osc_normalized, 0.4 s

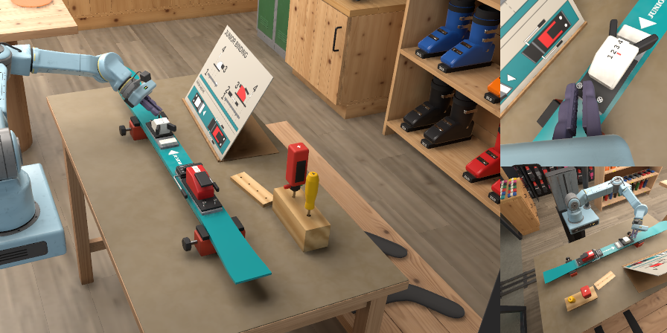R 541 302 118, 58 -57 -58, -71 -70 -1, 8. Base. Camera 39 -1388 1069, 37 75 -55, 91 -41 5

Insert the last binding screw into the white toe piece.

[0.016, -0.011, -0.082, -0.004, 0.007, -0.002, 1.00, 0.000, 0.000, 0.000]
